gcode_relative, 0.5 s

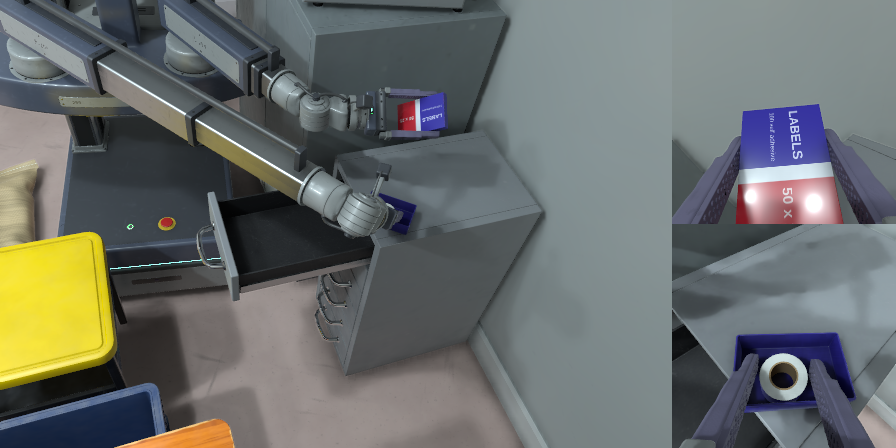R 538 538 643, -58 47 -67, 63 77 0, 49. L 435 634 808, 14 99 2, 86 -11 -50, 72. Camera 1271 187 1533, -61 20 -77, 20 97 10

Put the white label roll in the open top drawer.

T1 G91 G1 X-0.3 Y0.3 Z0.4 A-0.1 B-0.1 C0.0 S41.0
T2 G91 G1 X0.0 Y0.0 Z0.0 A0.0 B0.0 C0.0 S66.3
